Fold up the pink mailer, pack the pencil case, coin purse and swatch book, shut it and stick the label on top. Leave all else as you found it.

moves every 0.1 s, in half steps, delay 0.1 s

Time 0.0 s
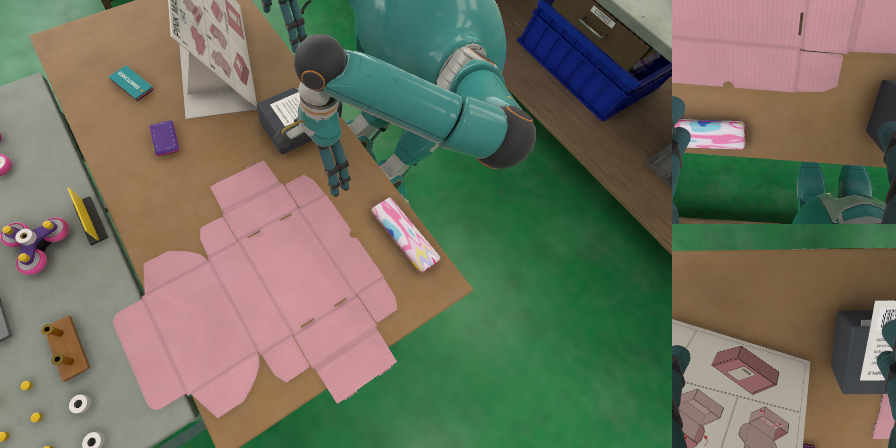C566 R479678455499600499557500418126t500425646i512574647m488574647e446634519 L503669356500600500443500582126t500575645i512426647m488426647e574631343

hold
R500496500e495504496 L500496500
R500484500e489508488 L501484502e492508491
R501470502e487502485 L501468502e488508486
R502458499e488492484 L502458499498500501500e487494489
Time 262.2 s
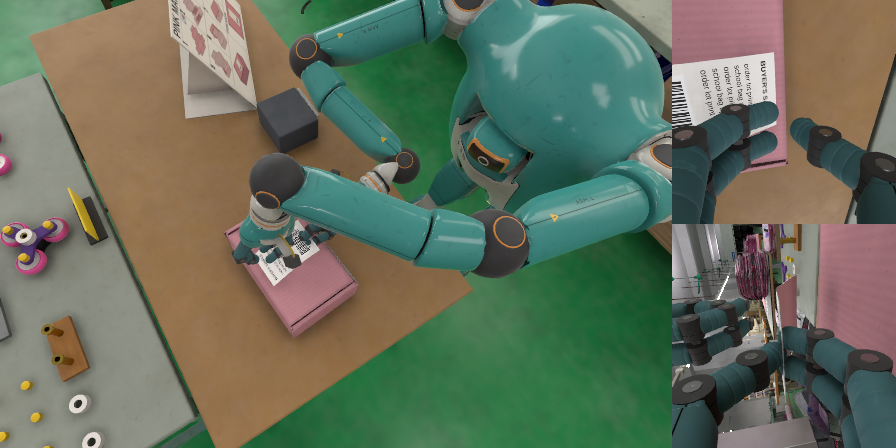C566 R498687324421518441514598511000t500493645i512504646m488504646e498665415 L479678311481598492417480448008t500513645i512488646m488488646e563631299

R500500500
hold
hold
hold
R500514500509500488500 L501516502
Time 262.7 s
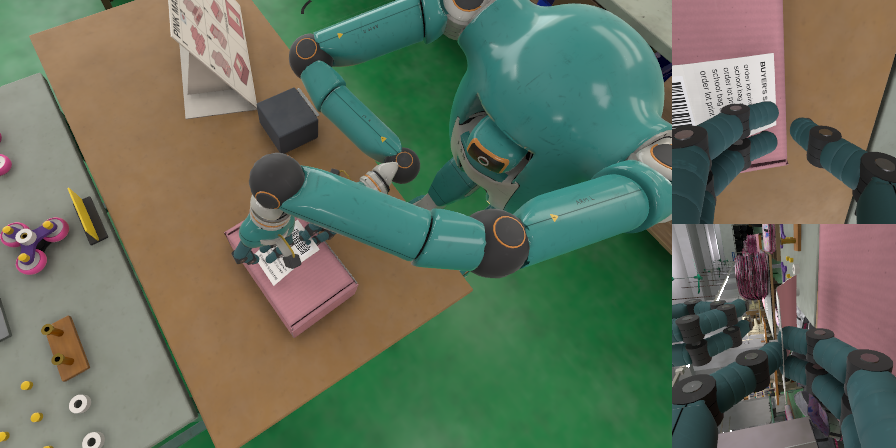C566 R498687324421518441514598511000t500493645i512504646m488504646e498665415 L479678311481598492417480448008t500513645i512488646m488488646e563631299

R500526500518500476500 L505532504
R498528501519500473500 L505538504
R498526501517500477500 L505536504
R500522500513500483500 L505538504
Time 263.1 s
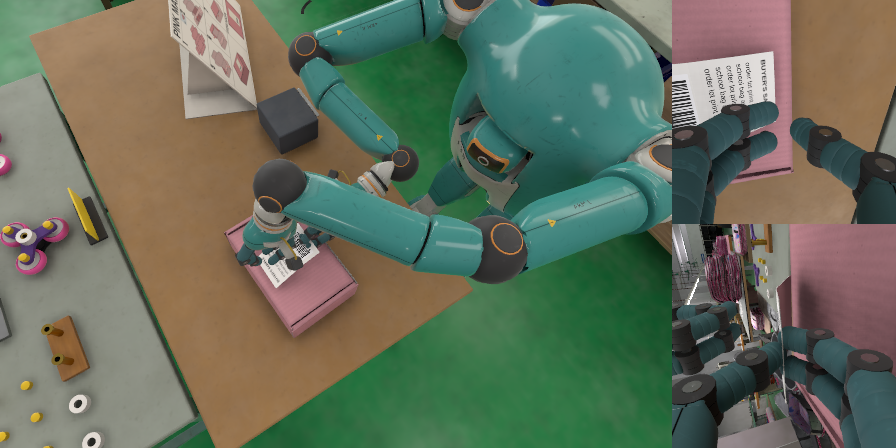C566 R498692324425536444529593522000t500493645i512504646m488504646e497664416 L480685311481598492417480448008t500513645i512488646m488488646e563634297

R500518500508500491500 L505536504
R500510500504500495500 L505536504
R500504500 L504536502
L504532502
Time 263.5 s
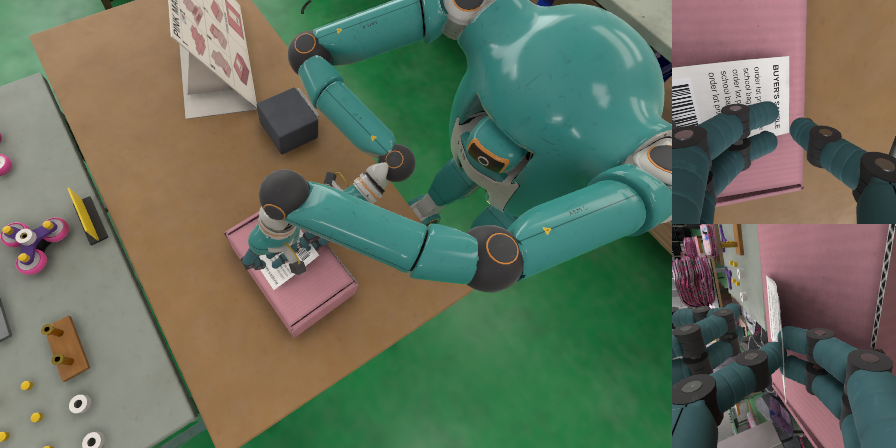C566 R498695324428544446535590527000t500493645i512504646m488504646e497664416 L481693312481598492417480448008t500513645i512488646m488488646e564639295

L505530504
L504524502
Rt500526484 L501518502
L501516502
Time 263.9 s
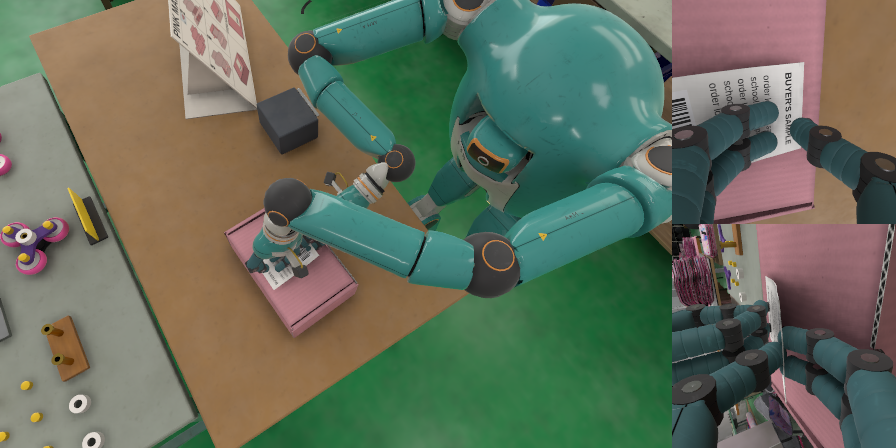C566 R498695324428544446535590527000t500493645i512504646m488504646e497664416 L482699313481598492417480448008t500513645i512488646m488488646e564641295

L501516502
L500516500
L500516500
L500516500m500499501
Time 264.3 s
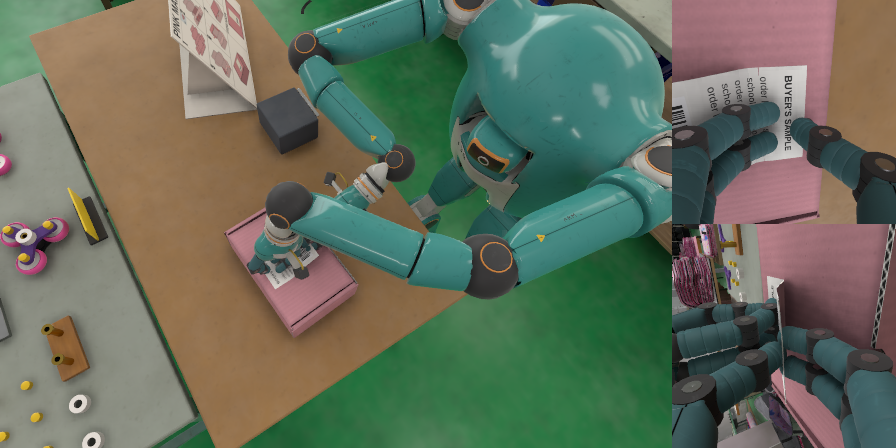C566 R498695324428544446535590527000t500493645i512504646m488504646e497664416 L482701313481598492417479448007t500513645i512490645m488489646e564643295

Li500497502
Li500496503
Li500495503m500497502
Rt500520488i500482490m500480488 L498514497i500494504m500496503
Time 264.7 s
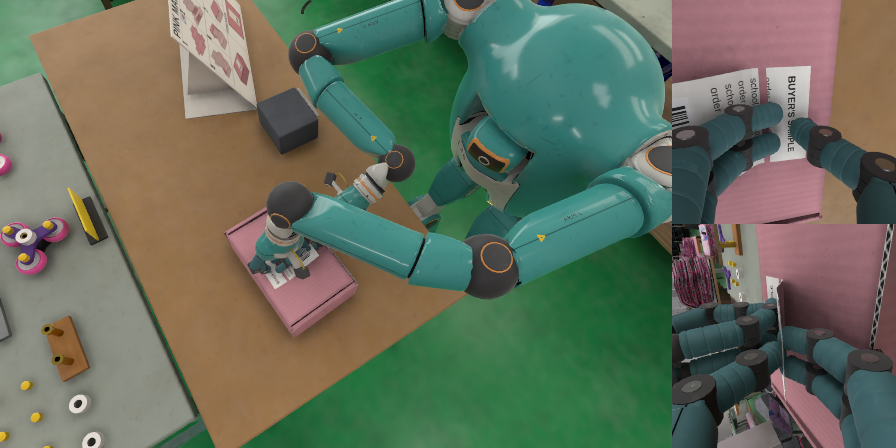C566 R498696324428544446535590527000t500493645i512504646m488504646e497664416 L482701313481598492417480448005t500513645i512491645m488490645e564643295

Rt500507497i500494497m500493497 L498516497m500495503
Rt500499500i500501500m500501500 L498520497i500493504
Rt500498500i500502500m500502500 L498524497i500492504m500494503
R500500500t500497500i500503500m500503500 L498526497
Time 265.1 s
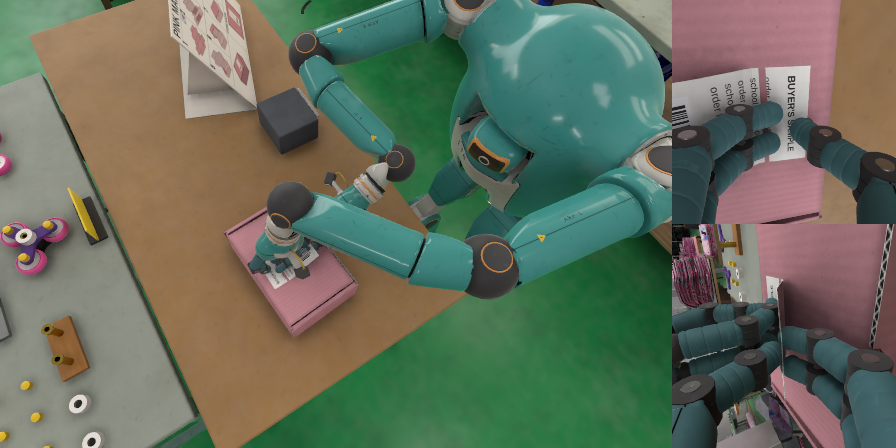C566 R498695324428544446535590527000t500491645i512505646m488506647e497664416 L482701313481598492417479448005t500513645i512491645m488490646e564643294

R504500502t500496500i500504500m500503500 Li500491504m500493503
R508500507t500493500i500510499m500510499 Li500490505
R512498509i500510499m500510499 Li500489505m500492504
R513496511t500496500i500508498m500508498 Li500488505
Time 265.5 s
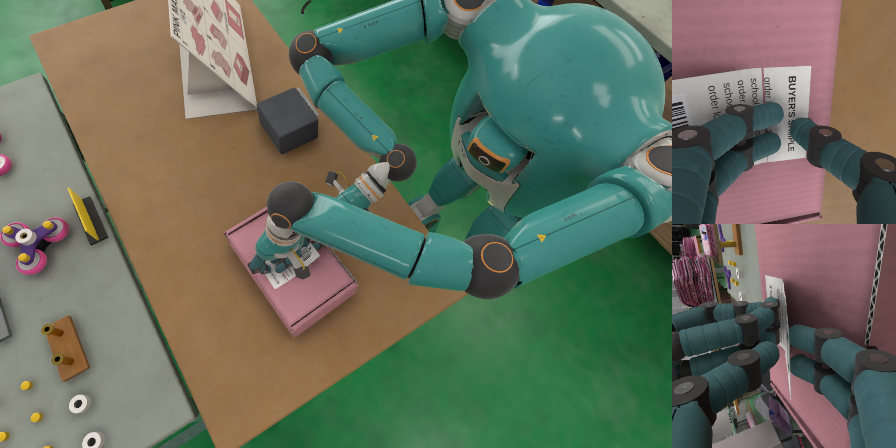C566 R499696325428544446535590527012t500486645i512515648m488515647e498664416 L482701313481598492417479448005t500513645i512491645m488490645e564643294

R518496515i500504498m500504499 L498526497m500491504
R523498517i500502498 Li500487506m500491504
R528498521i500500499m500501499 Lm500491504
R533496525t500499500m500500499 Li500487506m500491504
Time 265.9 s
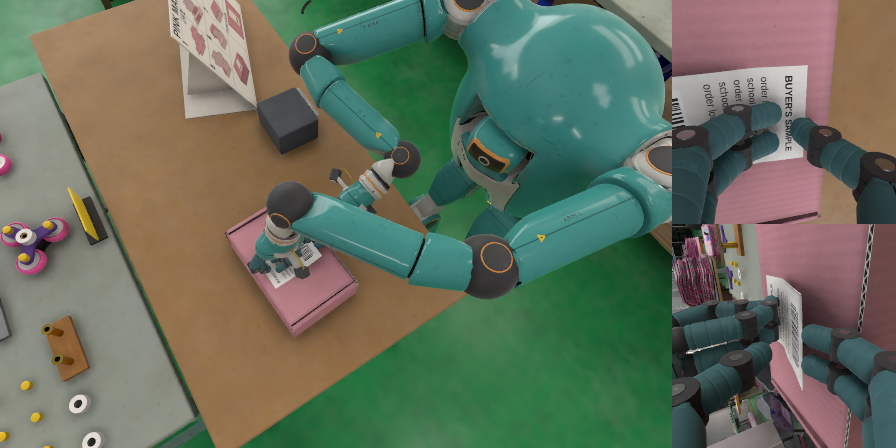C566 R502695327428543446535590526019t500483645i512520647m488519646e498665416 L482701314481598492417479448006t500513645i512490646m488489646e564643295

R530494524i500497500m500499500
R523496517m500497501 Li500486506m500490504
R512498509i500497501 Li500485506
Li500484506m500489504
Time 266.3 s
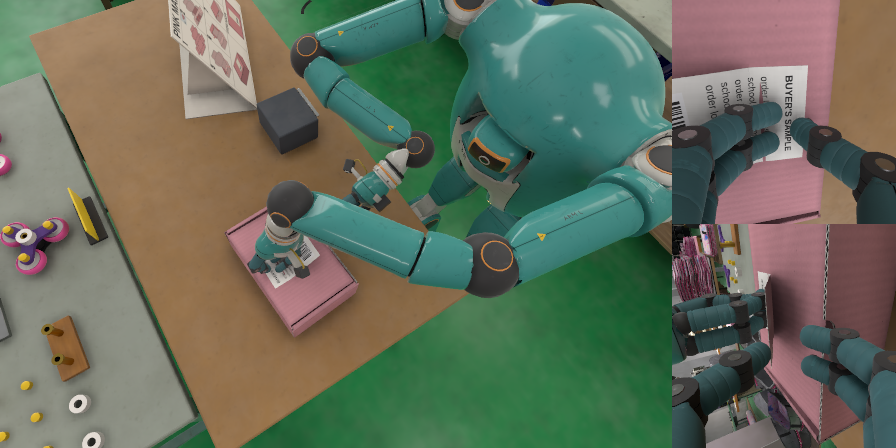C566 R509694332428544446535590527018t500482645i512518646m488518647e498666416 L482700314480598492417479448006t500513645i512490646m488490646e564643295

hold
R495502498 Li500483506m500489504
R497500499498500501500t500495500i500504500m500504500 L500526496t500504500i500479505m500484504
R501494502493500508500t500494500i500506500m500506500 L500510496t500507500i500474505m500480503
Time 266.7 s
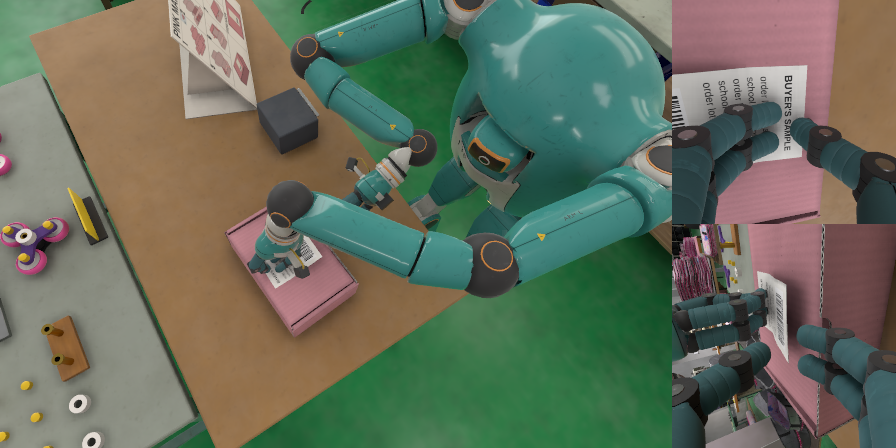C566 R509694332428544446535590526018t500482645i512517647m488517647e498666416 L482700313480598492417479448006t500513645i512490646m488489646e564643295

R506488506487498517500 L501490497i500473504m500479503
R509484508482498522500 L502474499i500474503m500481502
R510482510483500523500 L503464501502500499500m500491500
R512484509483500523500 L514472501506496490500i500505499m500507498
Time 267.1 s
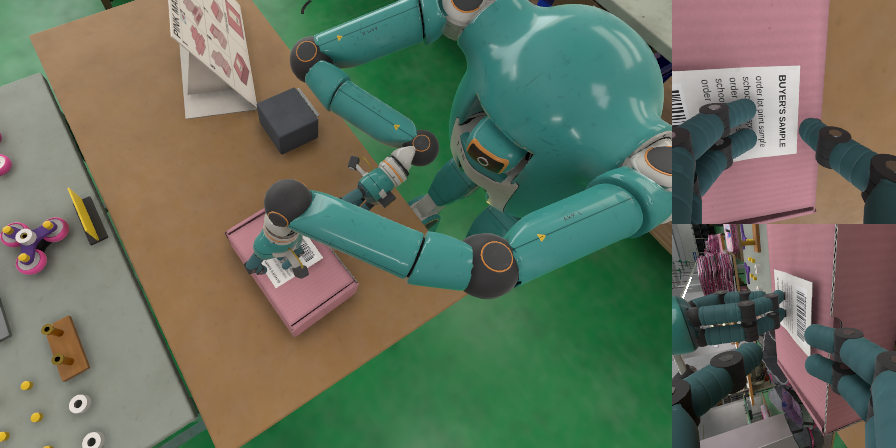C566 R510691334424529442523596517029t500476645i512522647m488523647e499668415 L482697313481598492417480448035t500520645i512465650m488469649e564640294

R512486509484500521500 L525492500509490479500i500515497m500512498
R506494506489500513500 L529504502511486475500i500517497
L528506500512488477500m500506499
R500502500 L518520499507492484500
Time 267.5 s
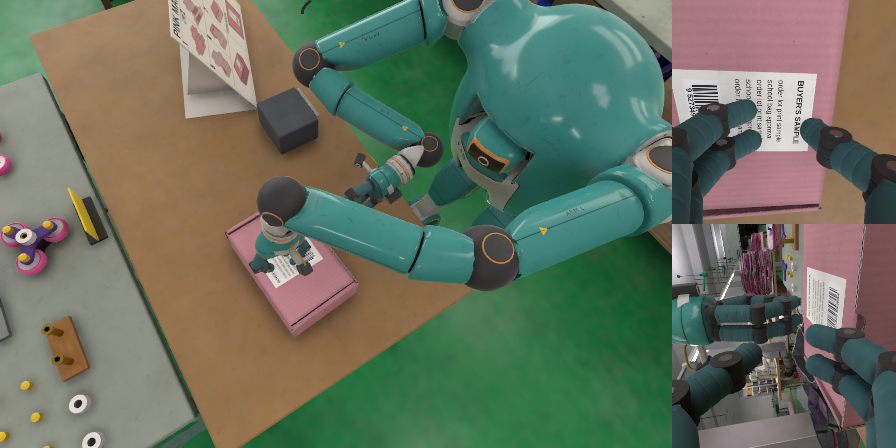C566 R512688335421514440511599508029t500476645i512523647m488523647e500670414 L487694313495600498420495441024t500520645i512478647m488479647e563639298

L507534501
L503542501
L500540500
L500526500
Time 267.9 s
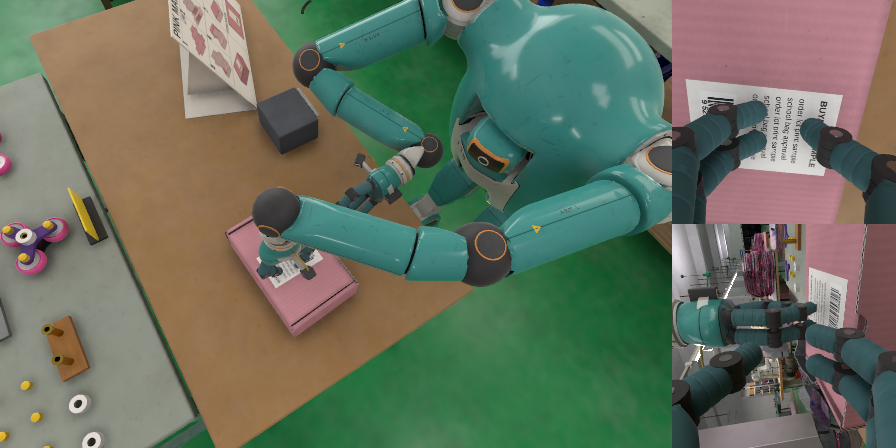C566 R512688335421514440511599508029t500476645i512523647m488523647e500670414 L489701313500600500421500439022t500519645i512480647m488481647e562642299

L501512502
L500480500t500501501
L498448504t500501501
L480454525
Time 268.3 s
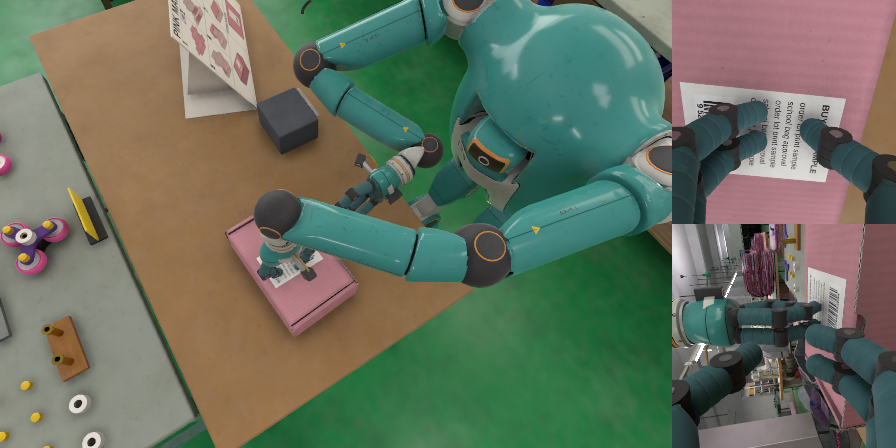C566 R512688335421514440511599509029t500476645i512523647m488523647e500670414 L489698313500600500421500439022t500520645i512481646m488481647e562640299

L467490544
L474524535
L489536513
L499542498
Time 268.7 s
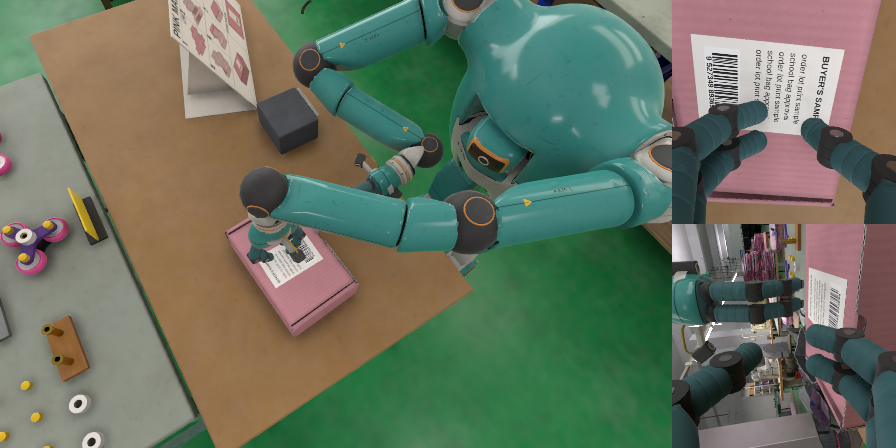C566 R512688335421514440511599508029t500476645i512523647m488523647e500670414 L484697320500600500421500439022t500520646i512481646m488481647e558640311

L501538497
L500524500
L502514503
L501480502
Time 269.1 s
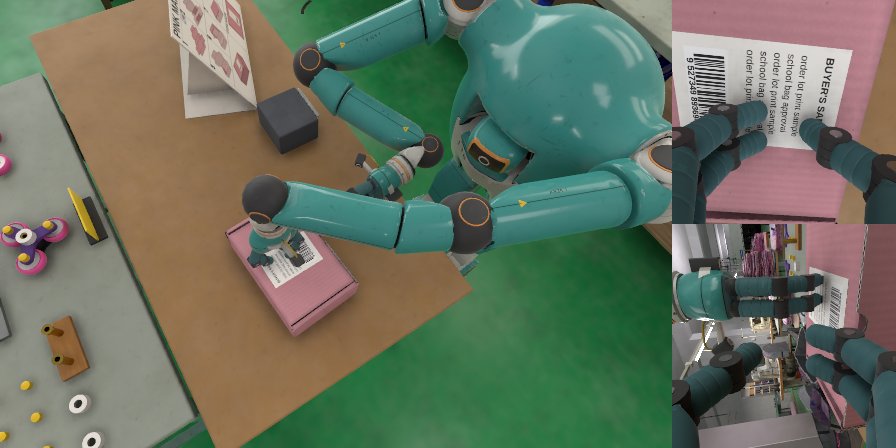C566 R512688335421514440511599508029t500476645i512523647m488523647e500670414 L484701319499600499421499439021t500520645i512481646m488481646e558642311

L505448504
L518450515
L537486529
L544510533
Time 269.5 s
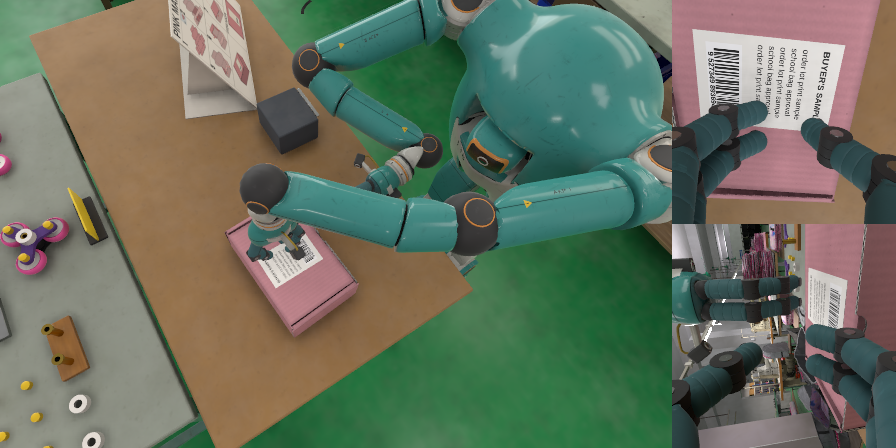C566 R512688335421514440511599508029t500476645i512523647m488523647e500670414 L487694322500600499421499439022t500520646i512481646m488481647e560638304

L530522520
L511534507
L501542502
L500540500
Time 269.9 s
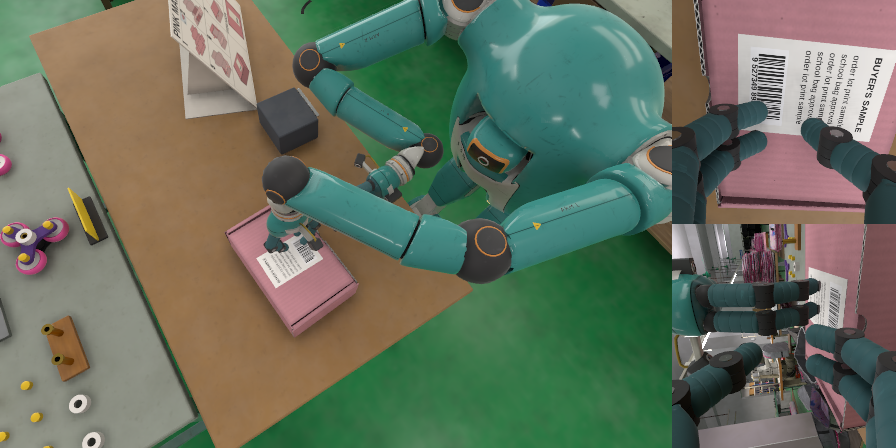C566 R512688335421514440511599508029t500476645i512523647m488523647e500670414 L492700325500600500421500439022t500520646i512481646m488481647e562642300

R500500500 L500524500
L503512501
L502478499
L504446495
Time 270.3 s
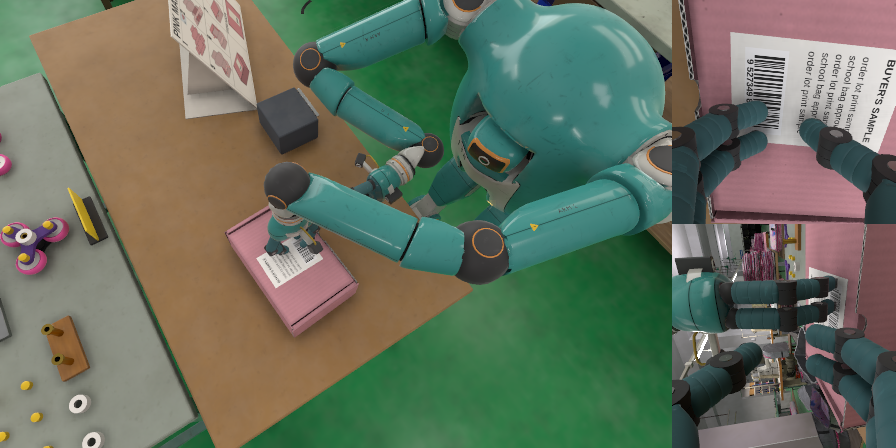C566 R512688335421514440511599509029t500476645i512523647m488523647e500670414 L492701325499600499421499439022t500520645i512481646m488481646e562642300

L518452476
L535490460
L528524464
L510536485
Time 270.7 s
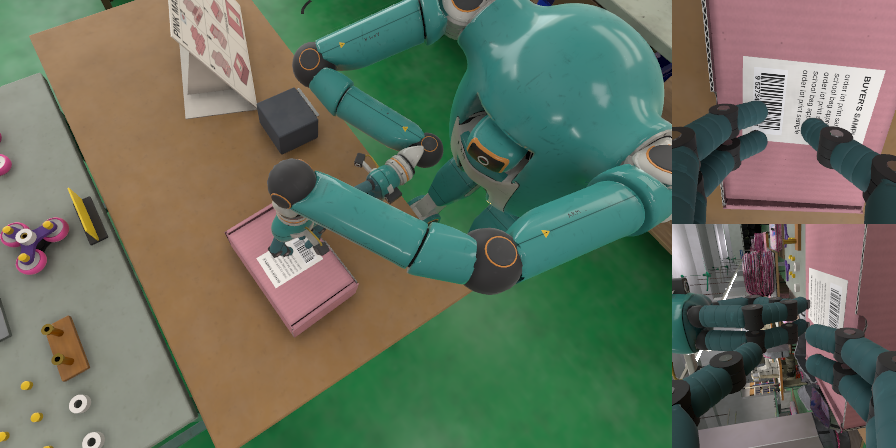C566 R512688335421514440511599508029t500476645i512523647m488523647e500670414 L496695320500600500421500439022t500520646i512481646m488481647e566640291

L500542500
L499538503
L500524500
hold
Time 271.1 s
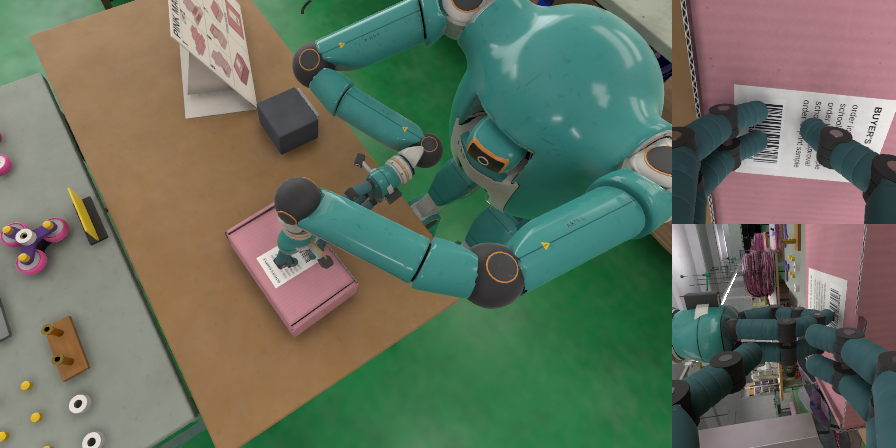C566 R512688335421514440511599508029t500476645i512523647m488523647e500670414 L496701319499600499421499439021t500519645i512481646m488481646e566643291

hold
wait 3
Lt500502501
R496500498
Lt500502502
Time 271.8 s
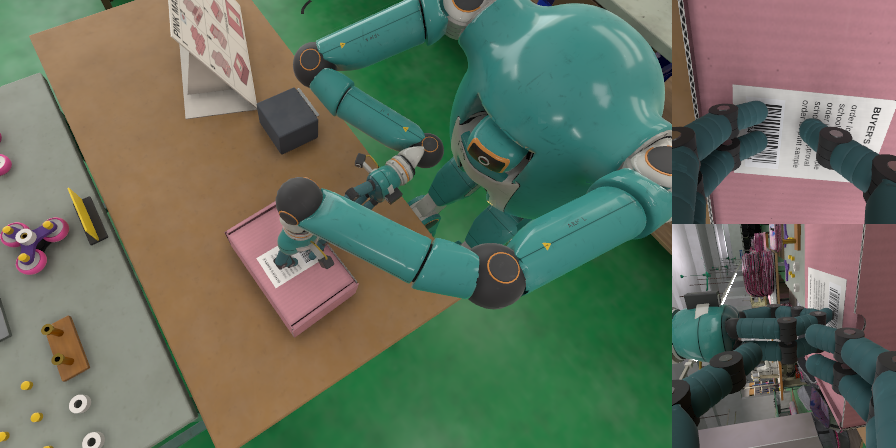C566 R512688335421514440511599509029t500476645i512523647m488523647e500670414 L496701319499600499421499439021t500519645i512481646m488481646e566643291

hold
hold
R497500499 L503498501t500507502i500496501m500495501
L504478500t500509501i500496500m500494500
L510456490t500508501m500496500
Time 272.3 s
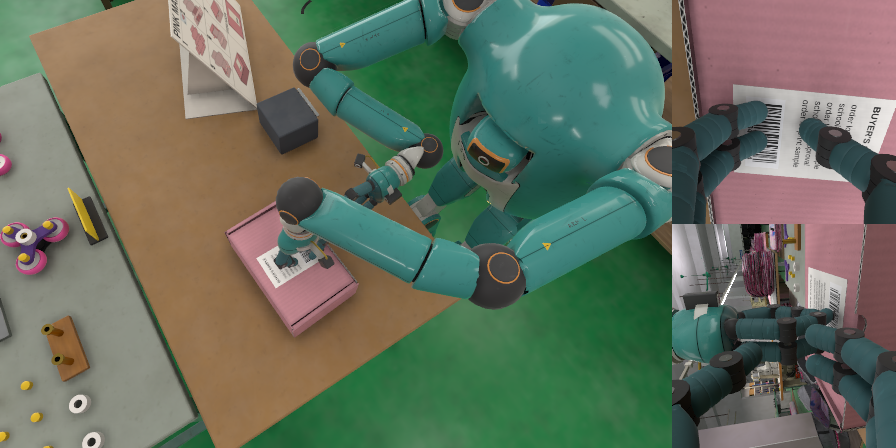C566 R512688335421514440511599509029t500476645i512523647m488523647e500670414 L497700319500600499421499439026t500523646i512479647m488479647e566642291

L521438476t500501500m500499500
L538436458t500498499
L552440443t500497499
L559440434
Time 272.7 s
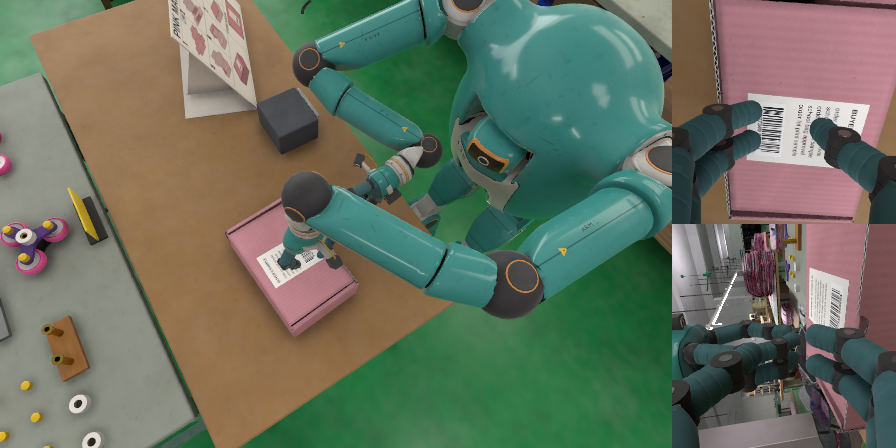C566 R512688335421514440511599508029t500476645i512523647m488523647e500670414 L504686311500600499421499439031t500525646i512477647m488476647e573635281

L561440433
L559440434
L555444439
L536466461
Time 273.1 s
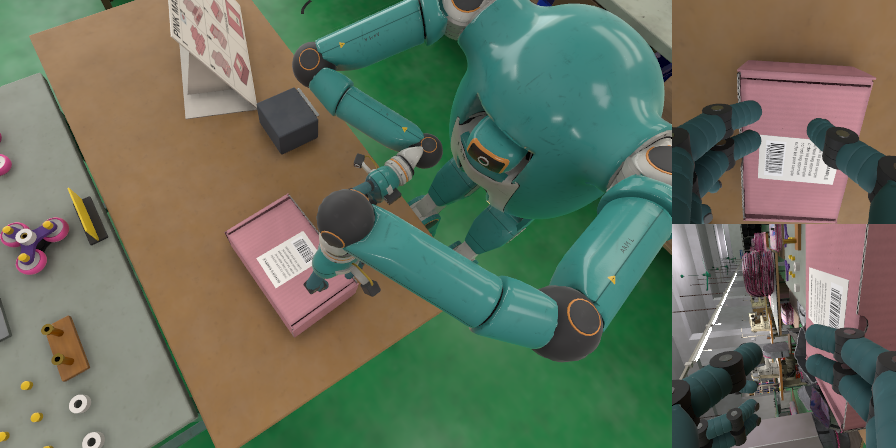C566 R512688335421514440511599508029t500476645i512523647m488523647e500670415 L515675298500600500421499439031t500525646i512477647m488477647e585629269

L513488486
hold
hold
hold
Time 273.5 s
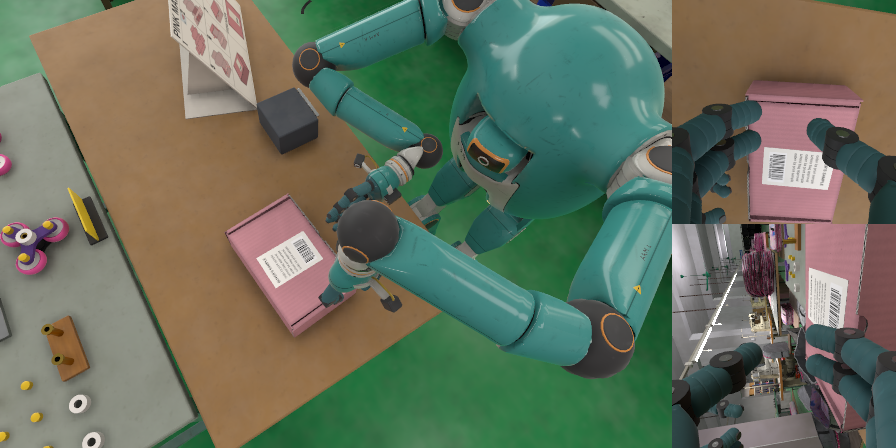C566 R512688335421514440511599508029t500476645i512523647m488523647e500670415 L518672295500600500421500439031t500525646i512477647m488477647e587628268

R502500499e508524514 L500502500
Re520556530
Re527572540
Re534576540
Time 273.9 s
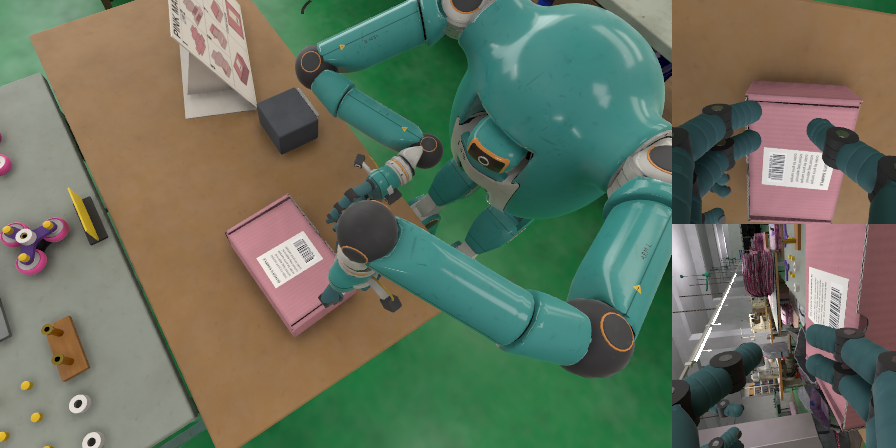C566 R512688335421514440511599509029t500476645i512523647m488523647e503679420 L518672295500600500421500439031t500525646i512477647m488477647e587628268

Re541576536
R502500499e547574533
Re553572532
R500500500e558572529 Le498508501
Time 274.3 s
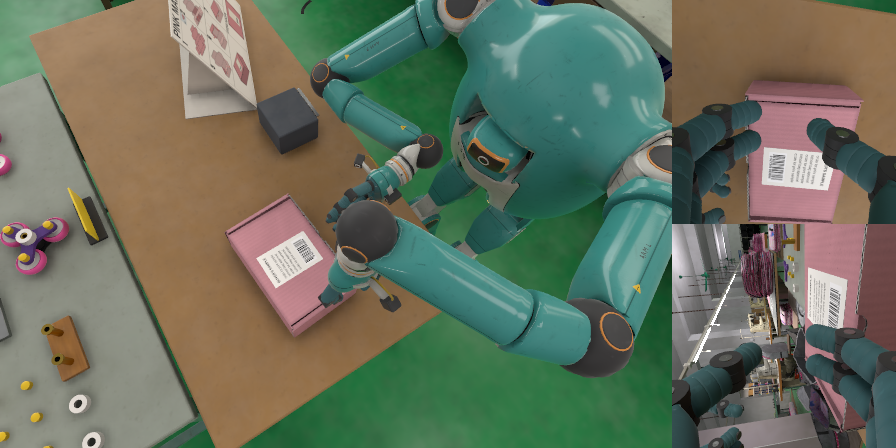C566 R512688335421514440511599509029t500476645i512523647m488523647e513695426 L518672295500600500421500439031t500525646i512477647m488477647e587628268

Re565570525
R500500500e572568521
Re577562518
Re584560514
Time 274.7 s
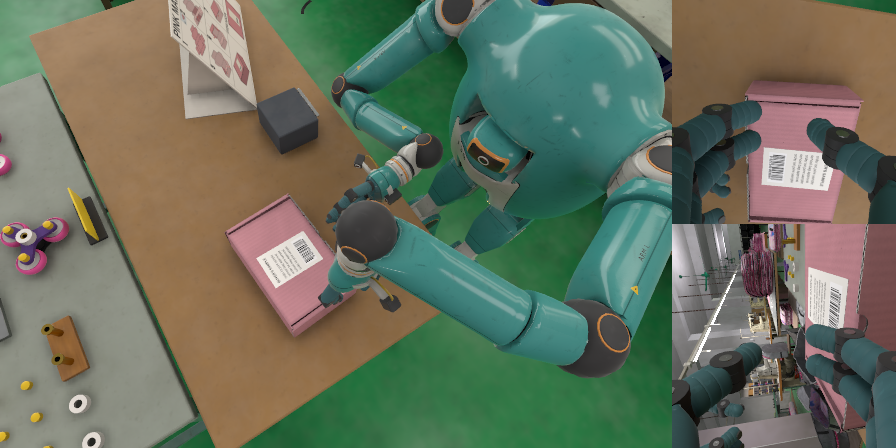C566 R512688335421514440511599509029t500476645i512523647m488523647e528709431 L518672295500600500421500439031t500525646i512477647m488477647e586629268

Re588554510
R500500500e593548505
R499498498497500499500e596542499
Re600536494
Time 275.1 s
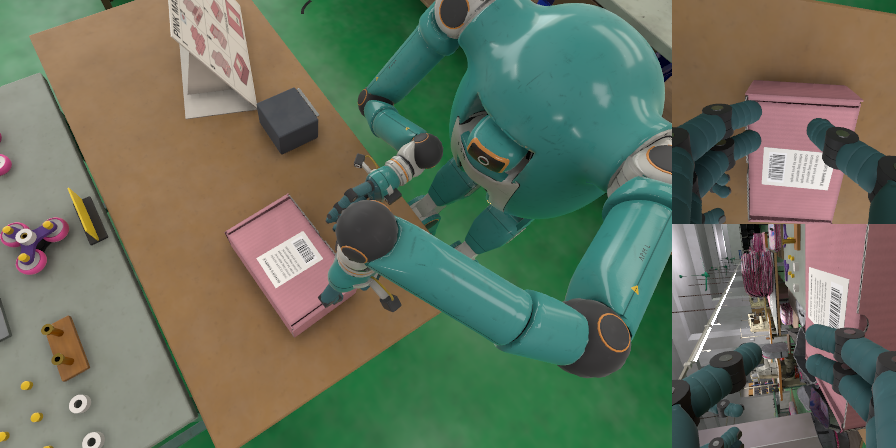C566 R512688335421514440511599509029t500476645i512523647m488523647e548720431 L518672295500600500421500439031t500525646i512477647m488477647e586629268

R499494503e593528489
R489462518e542512485
R478430533e486496480
R472418536e460488474
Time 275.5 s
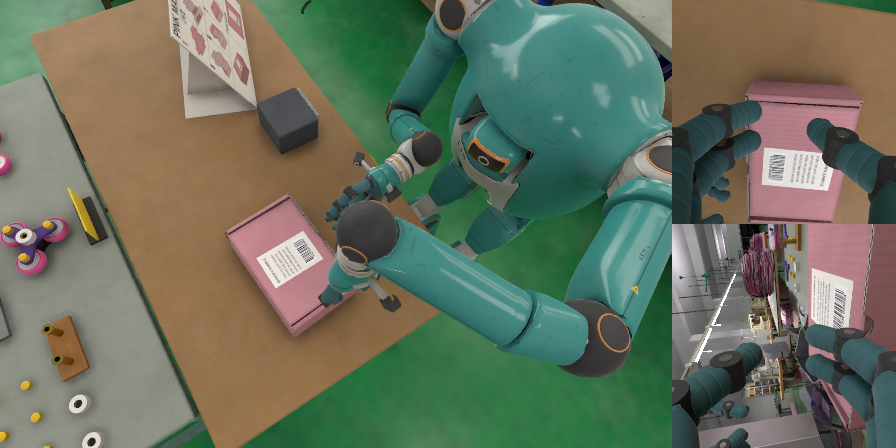C566 R510682337421514440511599509029t500476645i512523647m488523647e557722428 L518672295500600500421500439031t500525646i512477647m488477647e586629268

R475430533e500496459
R486456520e527504462
Re520504482
R498498501
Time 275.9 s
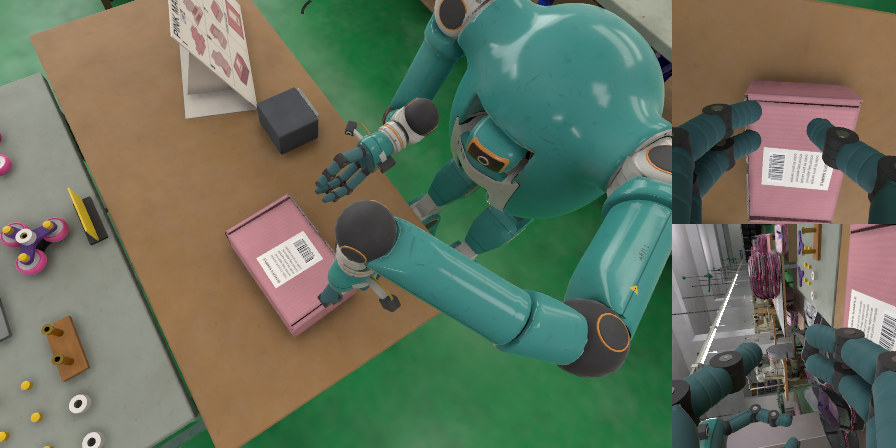C566 R506670343421514440512599509029t500476645i512523647m488523647e558722422 L518672295500600500421500439031t500525646i512477647m488477647e586629268

hold
hold
hold
hold
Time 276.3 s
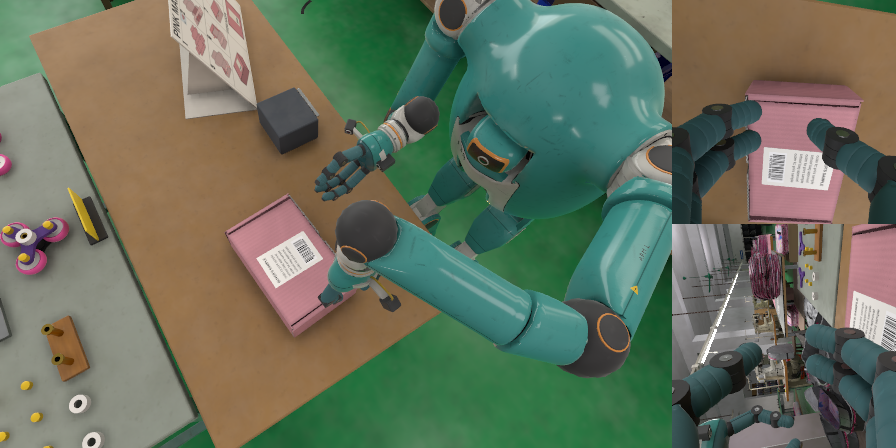C566 R506670343421514440511599509029t500476645i512523647m488523647e558722422 L518672295500600500421500439031t500525646i512477647m488477647e586629268

hold
hold
hold
hold
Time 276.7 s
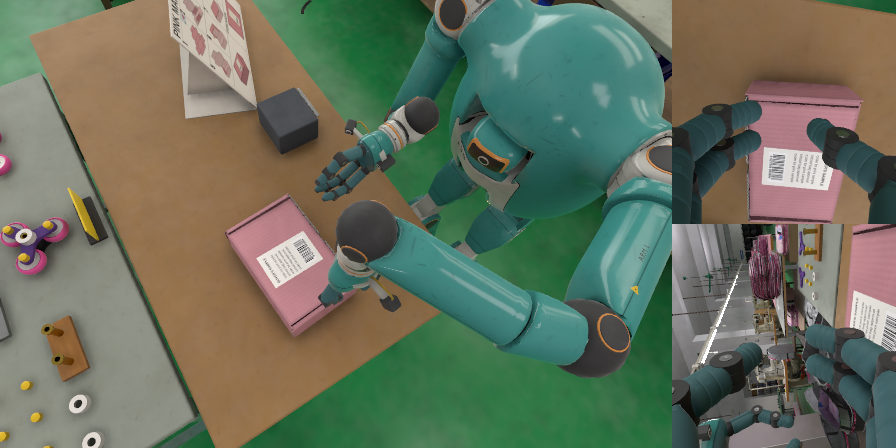C566 R506670343421514440511599508029t500476645i512523647m488523647e558722422 L518672295500600500421500439031t500525646i512477647m488477647e586629268

hold
hold
hold
hold
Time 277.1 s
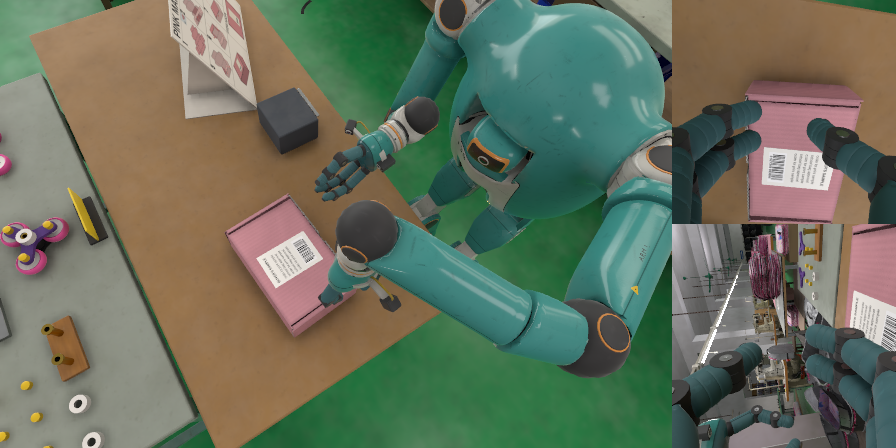C566 R506670343421514440511599508029t500476645i512523647m488523647e558722422 L518672295500600500421500439031t500525646i512477647m488477647e586629268

done
